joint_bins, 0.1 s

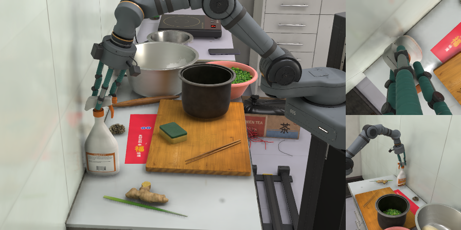R joints 18 6 37 68 -22 64 -8, 690 -287 252, 28 -19 -94, -54 -84 1, 36. Torso joints 811. Base. Camera 1166 992 903, -44 -77 -46, -87 49 1

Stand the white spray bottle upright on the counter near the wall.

128 128 129 128 128 127 129 148 128 128 128 128
